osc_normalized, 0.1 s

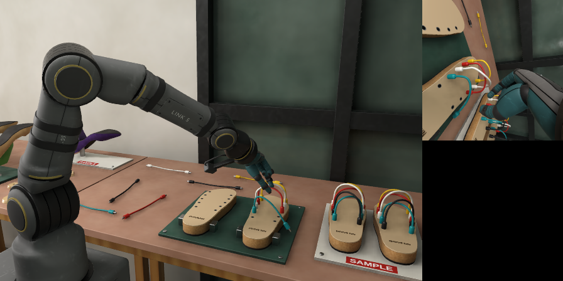R 416 -349 127, 9 -51 -85, 100 4 8, 9, tips 13 23 104, 13 53 105, 5 36 62. Base. Camera -371 -529 454, 89 38 -26, 39 -92 -1

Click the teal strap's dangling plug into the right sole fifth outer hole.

[-0.003, -0.035, -0.029, 0.055, 0.017, -0.053, 0.91, 0.001, 0.041, -0.015, 0.008, -0.045, -0.016, 0.000, 0.000, 0.000, 0.000, 0.000, 0.000]
